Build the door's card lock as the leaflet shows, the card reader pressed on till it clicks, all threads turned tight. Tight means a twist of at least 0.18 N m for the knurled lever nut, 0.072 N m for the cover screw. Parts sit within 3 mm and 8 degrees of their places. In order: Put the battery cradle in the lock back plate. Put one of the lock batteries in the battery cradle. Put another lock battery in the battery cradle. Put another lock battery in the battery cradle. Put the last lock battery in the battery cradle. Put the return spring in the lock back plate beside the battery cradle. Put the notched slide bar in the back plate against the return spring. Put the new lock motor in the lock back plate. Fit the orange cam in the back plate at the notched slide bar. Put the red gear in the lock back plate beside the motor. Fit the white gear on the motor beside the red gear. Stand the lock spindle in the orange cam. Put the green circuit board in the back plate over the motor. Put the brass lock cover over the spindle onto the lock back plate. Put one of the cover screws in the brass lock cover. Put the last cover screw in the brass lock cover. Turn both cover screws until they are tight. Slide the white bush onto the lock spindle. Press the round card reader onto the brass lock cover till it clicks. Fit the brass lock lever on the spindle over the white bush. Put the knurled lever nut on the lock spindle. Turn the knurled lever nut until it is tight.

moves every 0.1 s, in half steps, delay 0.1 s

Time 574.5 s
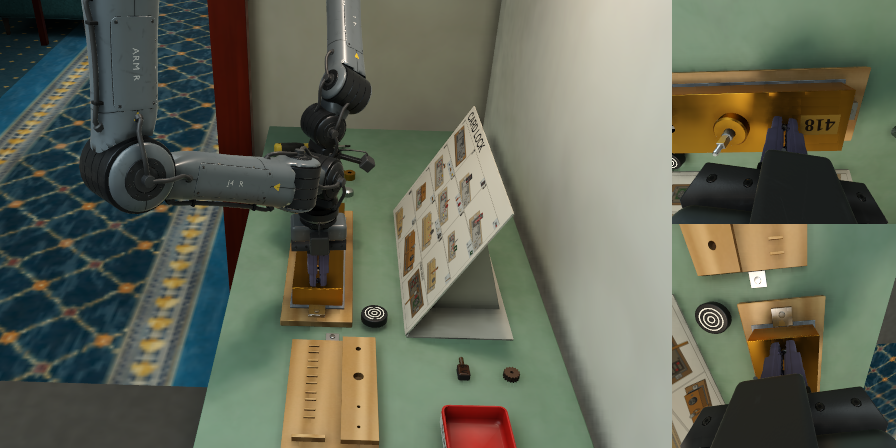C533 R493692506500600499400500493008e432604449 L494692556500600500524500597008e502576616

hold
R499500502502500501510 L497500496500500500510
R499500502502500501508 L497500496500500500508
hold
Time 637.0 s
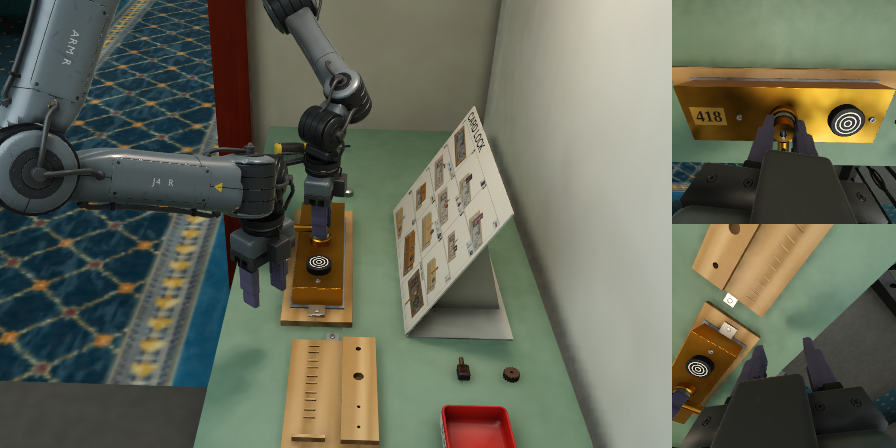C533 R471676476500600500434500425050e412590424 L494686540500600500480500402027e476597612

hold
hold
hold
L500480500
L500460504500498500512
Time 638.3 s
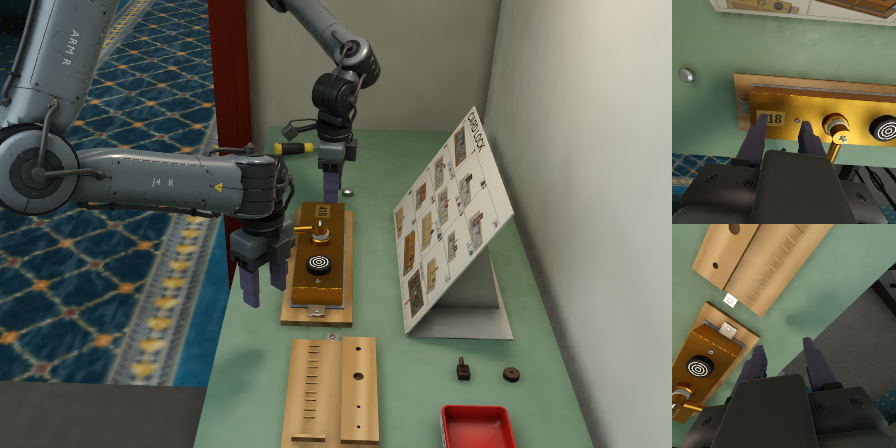C533 R471676476500600500434500425050e412590424 L500680565500600501486501401043e472590632

L520532590500494500500e485470548
L520532590500494500500
L521534591500494500500
L520534589498494499500
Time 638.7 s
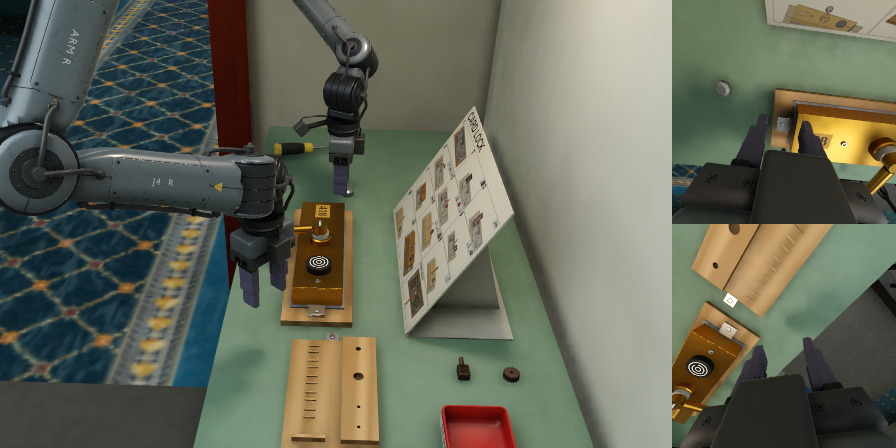C533 R471676476500600500434500425050e412590424 L505687585500600501491500400043e469583643

L521534587498494499500
L519532583501494498500
L516526566
L509518545500496500500
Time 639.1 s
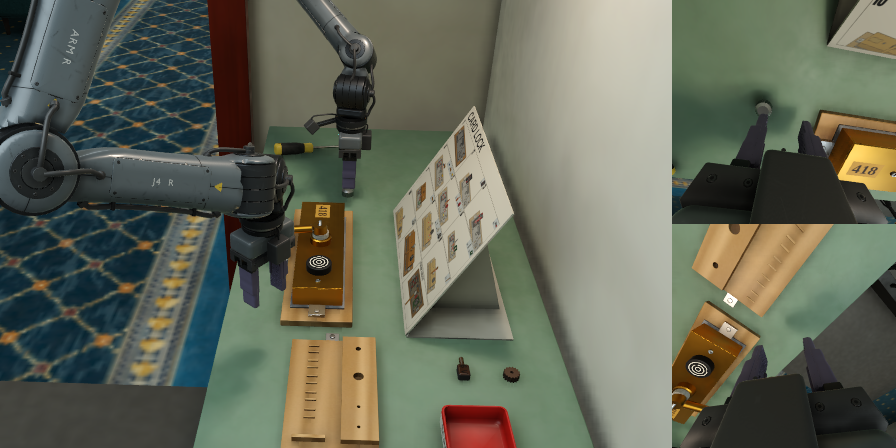C533 R472676476500600500434500425050e412590424 L509695604500600500496500400043e467579648

L504508522
hold
hold
hold
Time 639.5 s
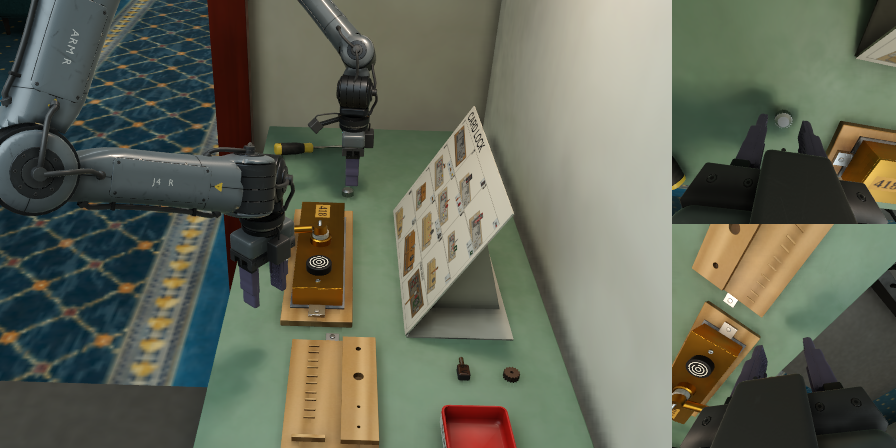C533 R471676476500600500434500425050e412590424 L511697610500600500497500400043e466579648

hold
L496510498500492500500
L494518499500482500500
L491526500500478500500
L493532501500480500500
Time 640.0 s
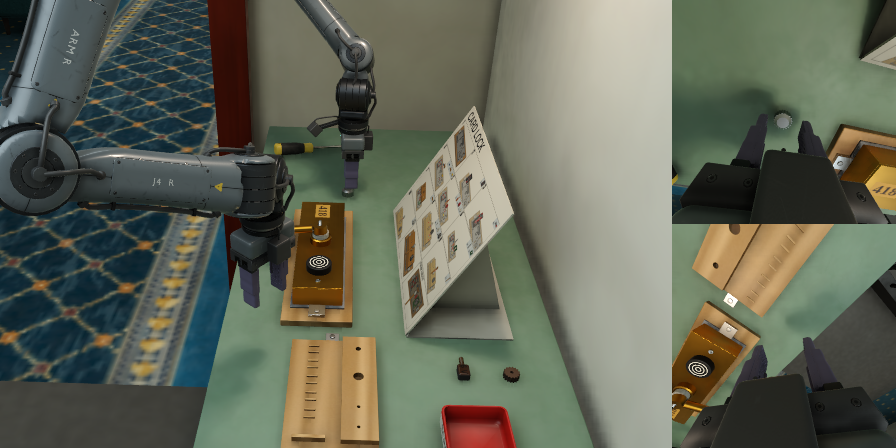C533 R471676476500600500434500425050e412590424 L510700610500600500506500400043e465581647

L496534498500486500500e504514482
L498530499
L502516501
hold
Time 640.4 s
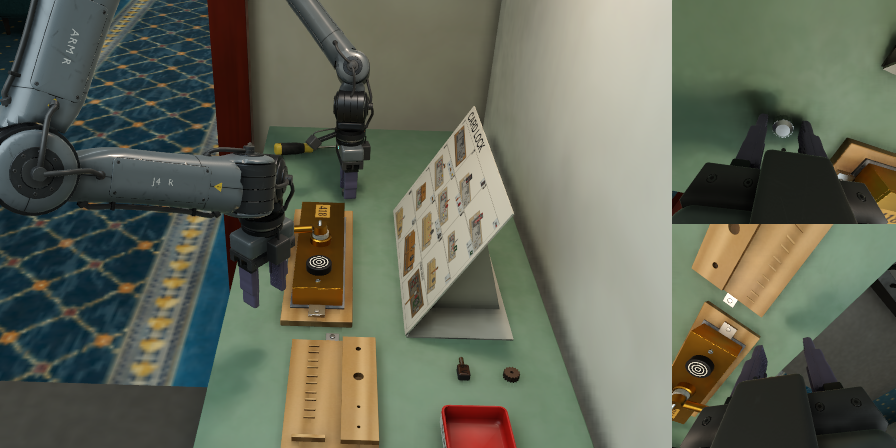C533 R471676476500600500434500425050e412590424 L509706610500600500514500401043e466583644

L500500500
L500500500500500500478
hold
hold
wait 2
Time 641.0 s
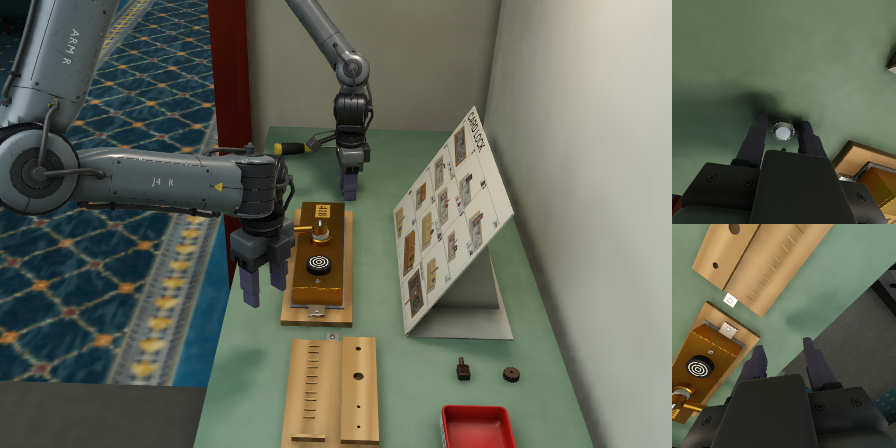C533 R471676476500600500434500425050e412590424 L509707610500600500514500401037e466584643

hold
hold
L500500500500500500493
hold
L500500500500500500504
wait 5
R499500524495494493503 L500478496500496500500
R496500547491486487500 L498458490500492500500
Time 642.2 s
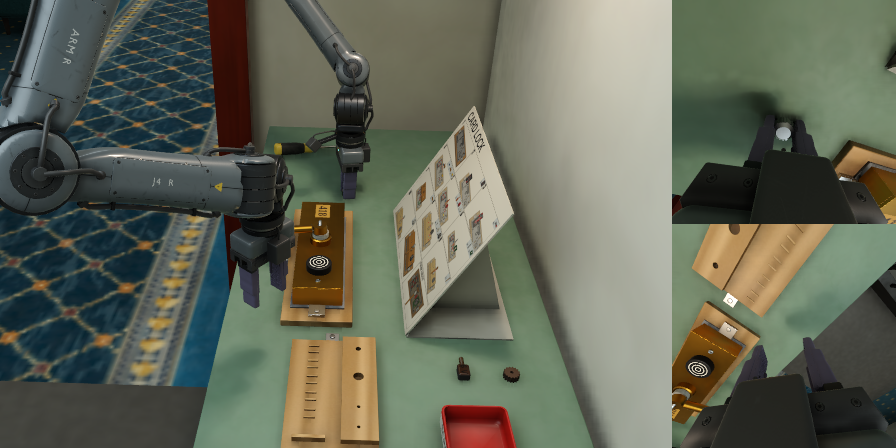C533 R472677477501600499434500425050e412590424 L509706610500600500515500401026e466584643

R493500550489484486500 L496460485500488500500
R492500543491486487500 L494472472500482500500
R492498538491486487500 L493478465500480500500
R491500540493486487500 L495478466500480500500
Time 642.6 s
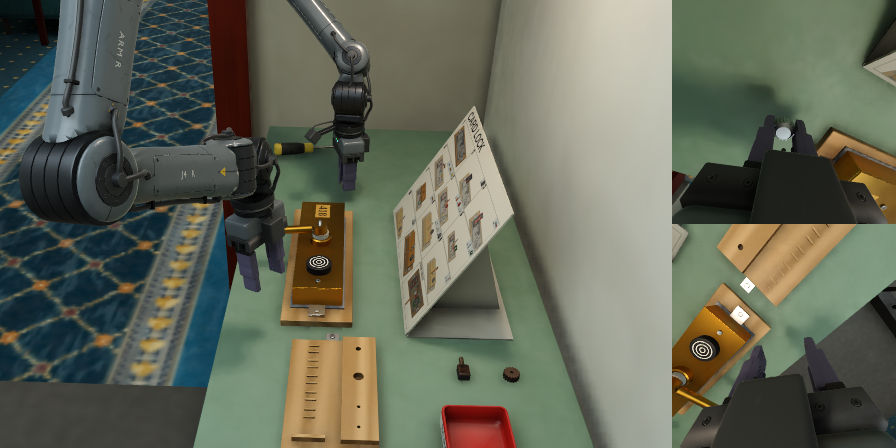C533 R470676488512599492443500418053e430588415 L508698605500600500526500403026e464582647

R490500542493486487500 L492478467500478500500
R487500547491484487500 L490476462500474500500
R489500548492484485500 L491476455500472500500
R490500551492484485500 L492476453500470500500
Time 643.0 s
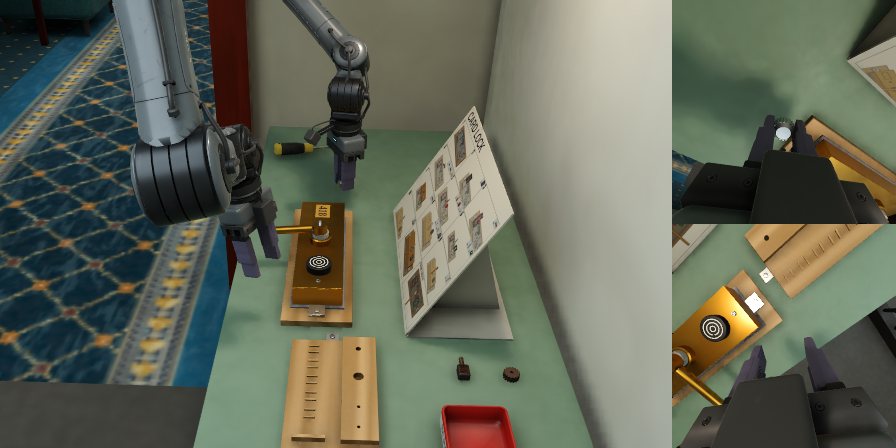C533 R469676497524596488452500412053e456589419 L506693597500600500543500410026e462583646

R490500555490482484500 L489474445500466500500e497516483
R486498578489474477500 L482470428499454502500
R487496597489468468500e571516657 L480466410499444502500
R487496606489468463500 L480466401500438500500e459560426
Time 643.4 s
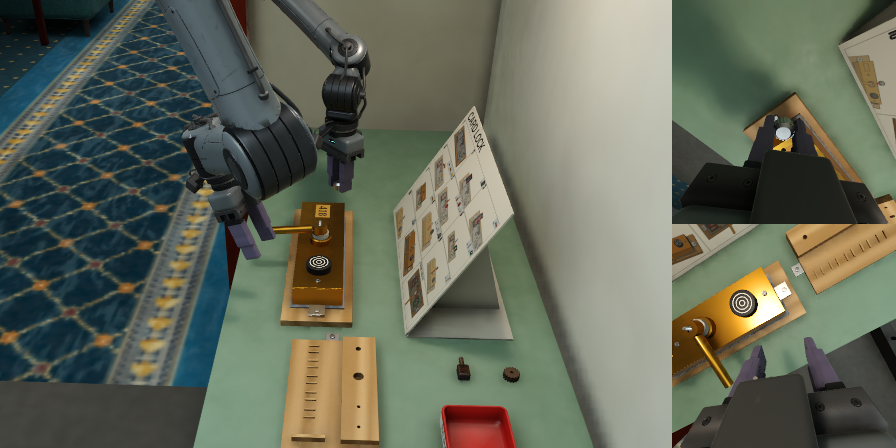C533 R467676515545588487471500404053e482593449 L502686580500600500572500431026e459590638

R486498605491468464500 L480468398500434500500e429570400
R486514600494470468500 L475470398500434500500e412566380
R495530585497474474500 L480472398501436498500e408550376
R515540555499484484500 L479476400502434501500e423530394
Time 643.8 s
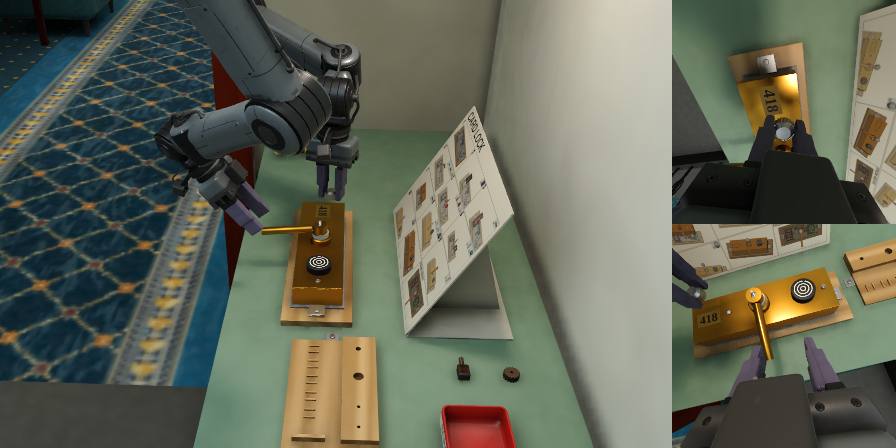C533 R465679537568573495493500400053e481595480 L497679557500600500597500474026e441604614

R530542524499492493500 L479482404500438500500e452512431
R535538506 L486492421501452498500e483504471
R526530502 L490502448501466498500e500502491
R513516500 L495506475498482499500
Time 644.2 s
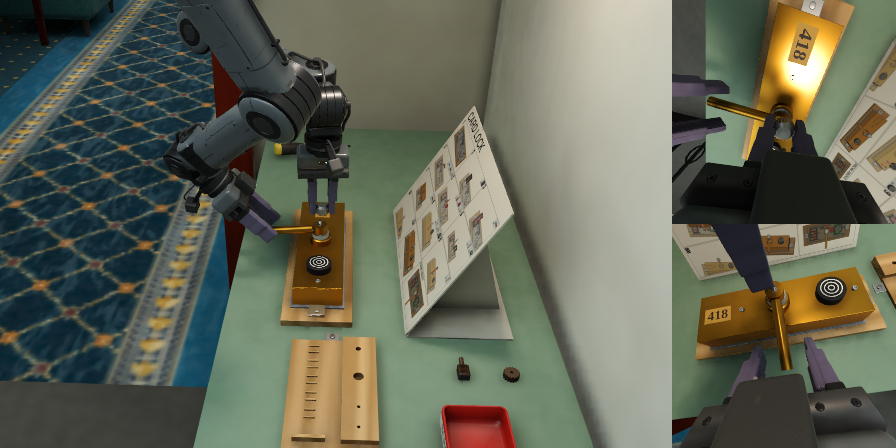C533 R471687540571570497497499400053e479595484 L493677541499600501600500509026e435605604

hold
L500500500
hold
R500500500500500500468 L501500498
L501504498
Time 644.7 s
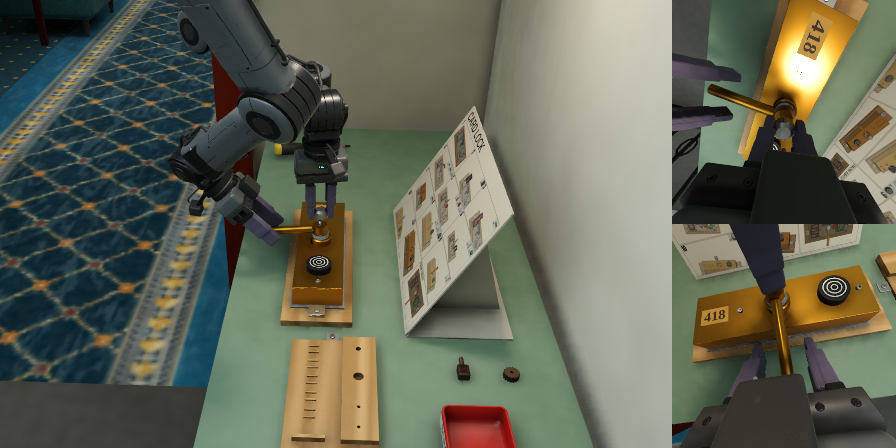C533 R472688540571571497497500400053e479595484 L493677540500600500599500514026e435605603

L501508498503502499500
L500508500
L500508500500500500500e495500502
R498500499 L500510500
